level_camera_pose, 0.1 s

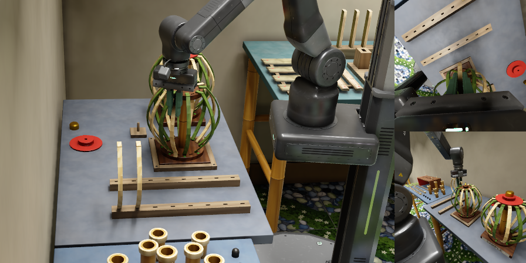R -20 782 1611, 1 100 0, -97 1 23, 10. Base. Camera 1742, 3 46 89, 100 -5 0
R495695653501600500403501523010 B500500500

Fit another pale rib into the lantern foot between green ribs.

R495696654501600500403501523000
